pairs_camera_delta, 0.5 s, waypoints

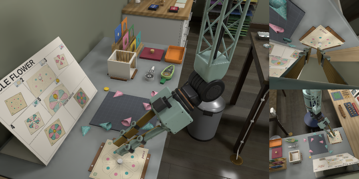R -42 188 742, -78 60 16, 30 59 -75, 28. Camera 666, 1 -78 -62

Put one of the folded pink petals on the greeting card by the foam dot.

position x=+56 y=-79 z=+77 rotation rx=+0.1 ry=+26.6 rz=+20.5 grip=+22
